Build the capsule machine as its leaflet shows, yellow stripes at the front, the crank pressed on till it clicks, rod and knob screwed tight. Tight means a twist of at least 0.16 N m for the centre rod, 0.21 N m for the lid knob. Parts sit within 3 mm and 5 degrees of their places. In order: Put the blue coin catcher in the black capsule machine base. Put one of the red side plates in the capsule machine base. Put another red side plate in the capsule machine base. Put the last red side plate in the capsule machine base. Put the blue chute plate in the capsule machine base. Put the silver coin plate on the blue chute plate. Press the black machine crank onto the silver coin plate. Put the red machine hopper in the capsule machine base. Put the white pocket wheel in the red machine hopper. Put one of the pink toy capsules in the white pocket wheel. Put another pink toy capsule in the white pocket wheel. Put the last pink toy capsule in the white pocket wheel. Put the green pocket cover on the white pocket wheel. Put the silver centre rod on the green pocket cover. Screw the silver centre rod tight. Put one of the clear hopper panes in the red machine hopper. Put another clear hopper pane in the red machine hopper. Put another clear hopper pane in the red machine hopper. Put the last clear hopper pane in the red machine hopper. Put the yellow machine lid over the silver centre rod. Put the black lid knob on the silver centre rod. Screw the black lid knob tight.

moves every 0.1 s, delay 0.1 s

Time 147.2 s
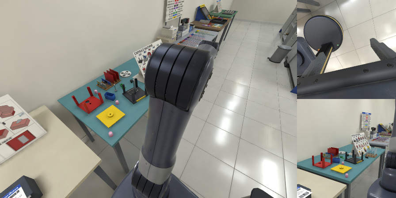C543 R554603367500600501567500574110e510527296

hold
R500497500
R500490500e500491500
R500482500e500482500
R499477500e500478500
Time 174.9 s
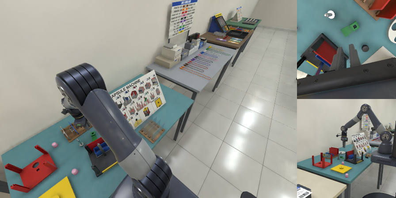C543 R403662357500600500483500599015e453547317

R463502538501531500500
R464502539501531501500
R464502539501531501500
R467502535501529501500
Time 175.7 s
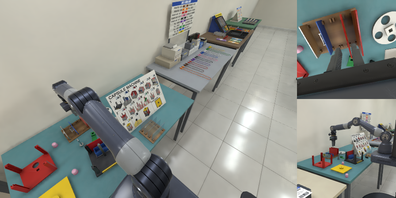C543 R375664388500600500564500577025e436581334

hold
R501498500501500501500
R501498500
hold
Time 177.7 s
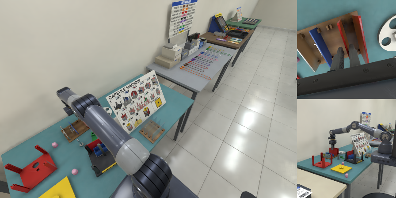C543 R373677390500600500567500574010e434592337

hold
hold
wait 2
R501491499
R502483499
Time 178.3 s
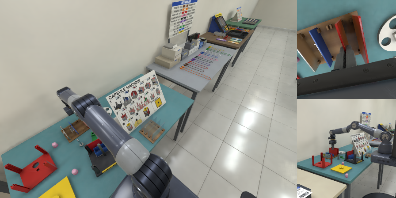C543 R373677390500600500567500574003e434592337

R503478496
R506478492500501500500
R512476481500502500500
R518476471500502500500
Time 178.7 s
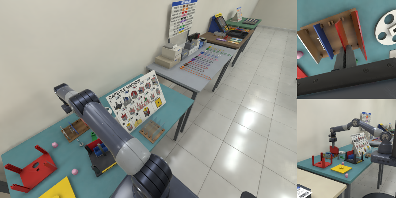C543 R374668387500600500568500573003e435584335

R522474464500503500500
R524474462499503500500
R524474462499503500500
R523474462499503500500
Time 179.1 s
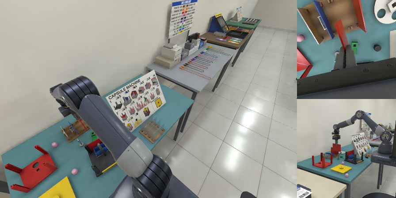C543 R383658371499600500571500570003e442563326

R523474462500504500500
R524474462500504500500
R524475461499503500500
R525479460499503499500
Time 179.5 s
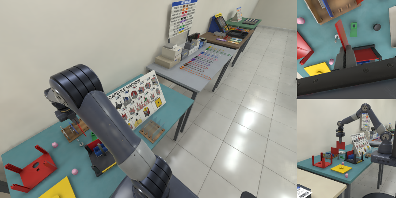C543 R392648357499600501575500567003e452546314

R526486458500504499500
R526493457500504500500
R527498456499504500500
R527501457499504500500
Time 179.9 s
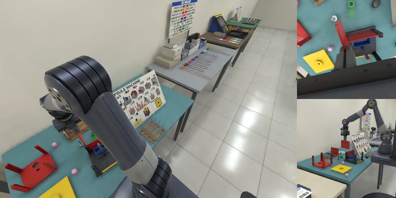C543 R404642336499600500578500562003e463535302

R524505462499503500500
R520508468499502500500
R514509477500502500500
R509508486
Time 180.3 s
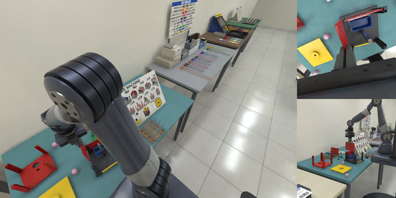C543 R413645320499600500581501558003e471530294

R505505493
hold
hold
hold
hold
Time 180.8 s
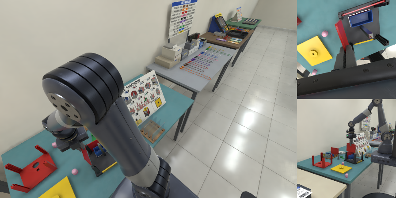C543 R415647317499600500582501558003e472530292

R501505501
R501510501
R500511501
R500509500
R501509500
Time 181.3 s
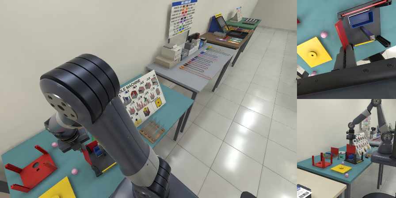C543 R415650317499600500582501558003e470531294

R501509500
R501514500
R501518500
R501522500
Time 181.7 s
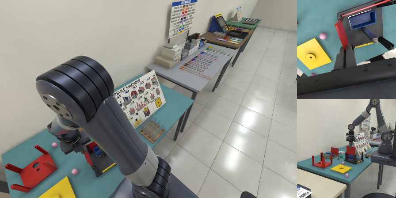C543 R415655317499600500582501558003e466533295

R501525500
R500527500
R501526500
R501520500
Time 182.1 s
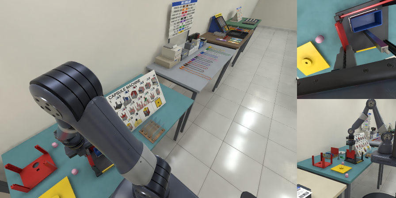C543 R415667317499600500582500558003e458537299

R501514500
R501510500
R501507500
R501503500
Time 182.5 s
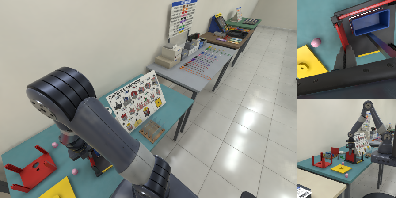C543 R415675317499600500582500558003e452541301

hold
hold
R501499500
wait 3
R500500500500500500514
R500500500500500500512
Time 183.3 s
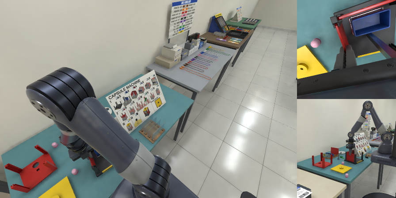C543 R415675318499600500582500558003e452542301

hold
hold
R501496500
R502488500
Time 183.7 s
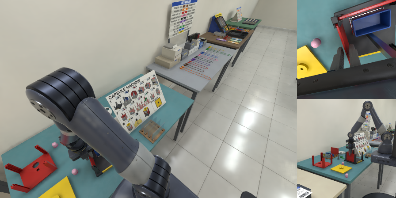C543 R414675317499600500582500558015e452542301

R500478503
R496471512
R490471523500499500500
R484480535500497500500
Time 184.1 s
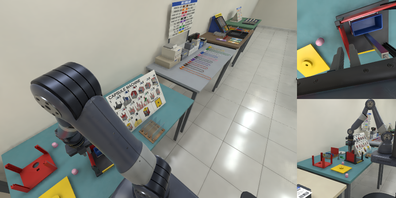C543 R413665321499600500581501558015e457538300

R481491543500496500500
R479498547500497500500
R479500548500497500510
R480502547500496500500
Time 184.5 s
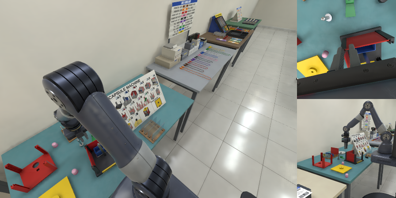C543 R404661340499600499578501562015e456541307

R479502547500496500500
R479502546500497500500
R479502548501496500500
R479503547501496500500
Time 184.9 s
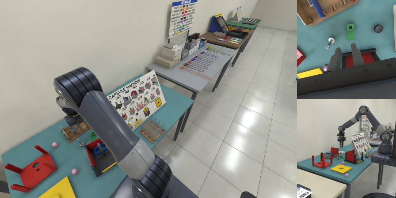C543 R395662361500600499575501567025e449551319

R479503546501497500500
R479502546500497500500
R480502546500496501500
R481502543501496501500
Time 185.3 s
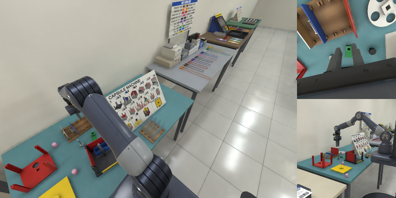C543 R386664382501600499571501571025e443566330

R484501536
R489501524501499500500
R494500515
R498500506500499501500
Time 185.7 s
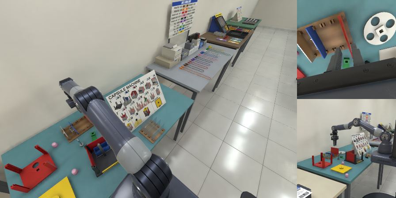C543 R380665395501600499568500573025e439583338

hold
hold
hold
hold
R499506500501499500500
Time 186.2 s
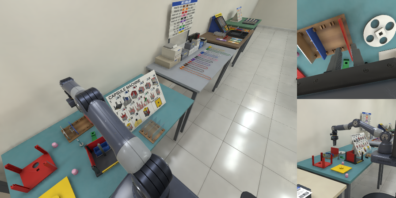C543 R380665396500600499568501574025e439585339

R498514500
R499519500
R500519500
R501516499
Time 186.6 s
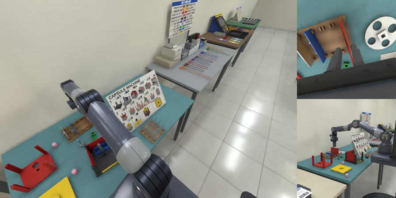C543 R379670397500600500567500574025e438589340

R501512499
R500508499
R500506499
hold
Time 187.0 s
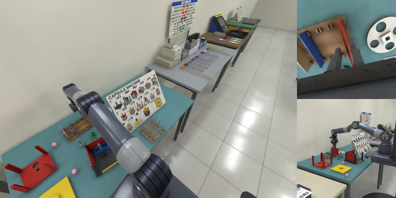C543 R379676396500600500567500574025e437592340

R501500500
R501499500501500500475
hold
hold
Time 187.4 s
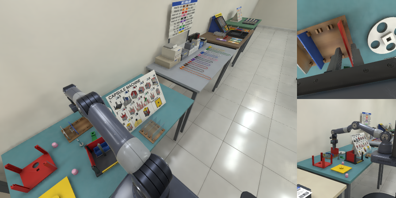C543 R378677396500600501567500574020e437592340

hold
hold
hold
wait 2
R501491500
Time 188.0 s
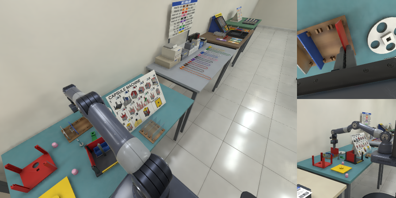C543 R378677396500600501567499574003e437592340

R502482499
R505478496
R509478492
R518477484499502500500
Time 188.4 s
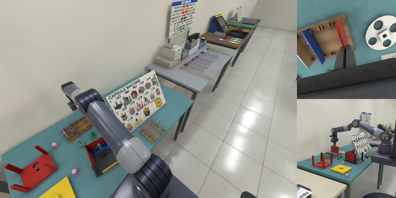C543 R379672396500600501567499574003e438587339

R528476476499503500500
R534475471500503500500
R535475469500503500500
R536476469499503500500
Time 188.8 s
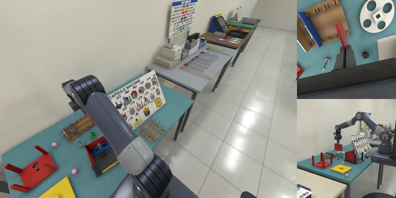C543 R392660385500600501570500571003e445566333

R536475469499504500500
R536475469499504499500
R536475468499503499500
R536476468500503500500
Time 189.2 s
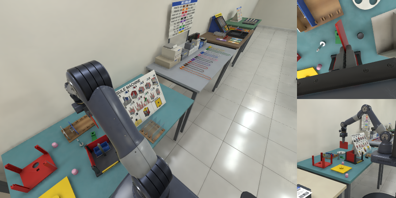C543 R405651373500600500573500568003e457548322

R537478468500503500500
R538485467499504500500
R539493466499504500500
R539497466499504500500
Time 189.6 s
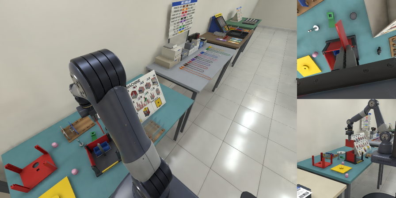C543 R423642356499600500577501563003e471535309

R539499466499504499500
R535504470500503499500
R530509474500502500500
R522510481499502500500
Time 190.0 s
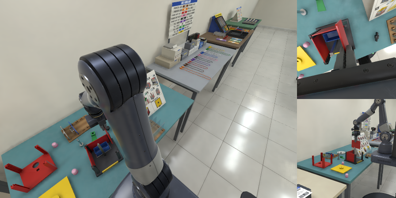C543 R437643344499600500580500560003e482528298

R513508489
R506505495
R502501498
hold
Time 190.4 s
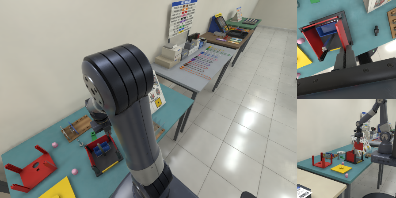C543 R443647338499600499581501558003e485527296

hold
R500505501501501500500
R500510501
R500511500
R500509500
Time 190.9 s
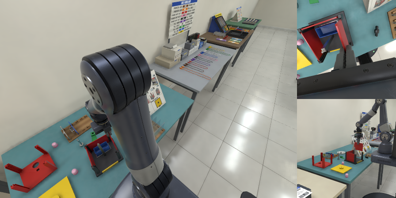C543 R443649338500600500582500557003e484528297

R500509500
R500510500
R501516499
R501520500
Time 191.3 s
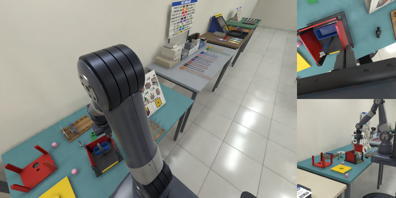C543 R443653338499600501582500557003e481529300

R501523500
R501525500
R501526499
R500525499
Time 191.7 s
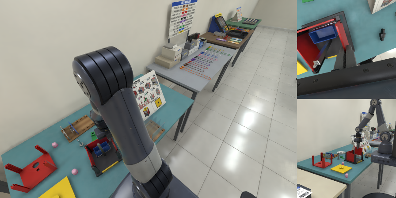C543 R443664338499600500582500557003e474533306

R500519499
R501514500
R501510500
R500507500
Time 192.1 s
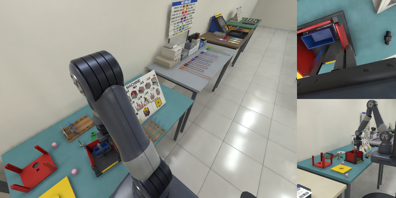C543 R443673338500600500582500557003e468537313

R500503499
hold
hold
R500499500
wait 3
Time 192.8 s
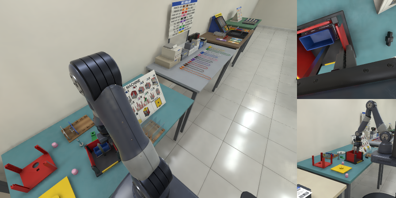C543 R443675338500600500582500557003e467538314

R501500500500500500514
R501500500500500500512
hold
hold
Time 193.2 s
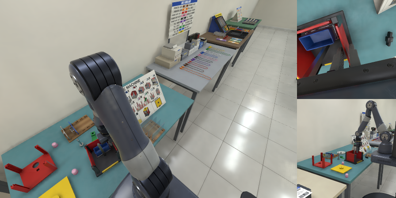C543 R443675338500600500582500558015e467538314

R500496500
R500488499
R498478501500500501500
R490471505501499501500
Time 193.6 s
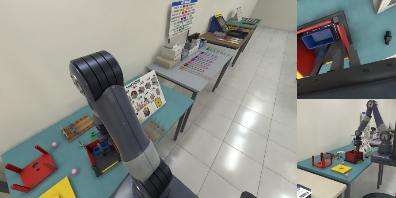C543 R443672338500600500582500557015e468537312

R478471511502499502500
R465480517502498503500
R456491521503497503500
R453499523503496503500
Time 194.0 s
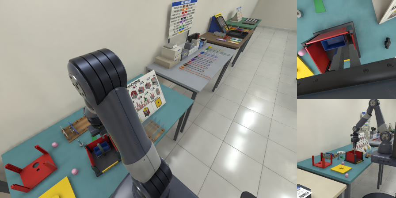C543 R433661343496600503581501559015e471534307

R453503522503496503509
R453505523504497504500
R453506522504497504500
R453507522503496504500
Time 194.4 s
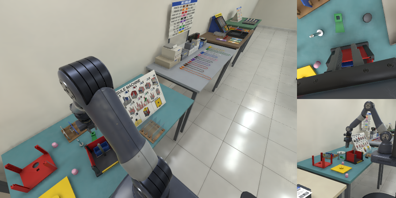C543 R410662354491599508577502564024e461540312

R454507522504496504500
R453507523504497504500
R453506523504497504500
R453506523504497504500
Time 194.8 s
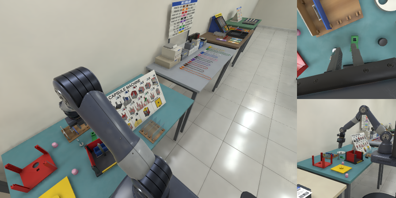C543 R389666364486598512573502568024e450550318

R454506522504497504500
R454506522504496504500
R455506522504496504500
R459506520504497503500
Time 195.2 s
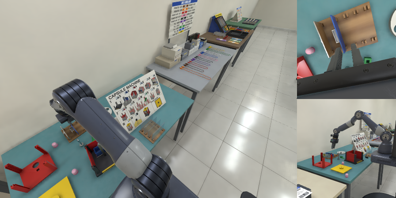C543 R368669374481597517569501572024e439564323

R465505517504498503500
R475503512
R486501507501499502500
R495500503501499501500
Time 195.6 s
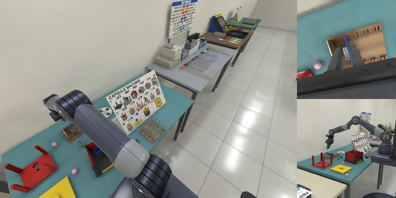C543 R355671381477595520567501574024e432578326

hold
hold
R501507500500501500500
R501515500
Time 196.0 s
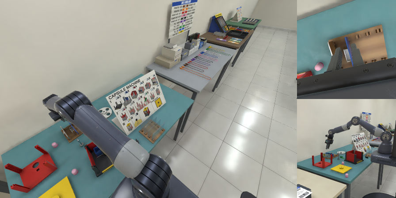C543 R354671381477595521567500574024e431579326

R501520500500501500500
R501520500
R501521500
R501521500
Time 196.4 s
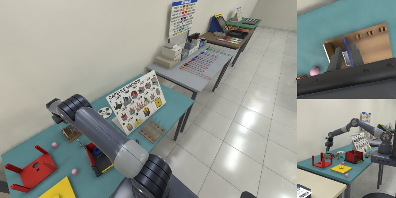C543 R354679381477595521568500573024e429584327

R501518500
R501513500
R501509500
R501506500
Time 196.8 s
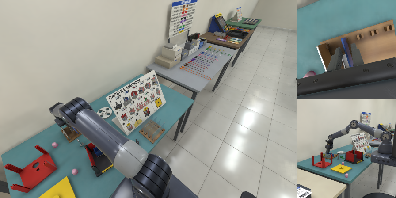C543 R354688381477595521568500573024e428589328

R501503500
hold
hold
R501499500500500500476
hold
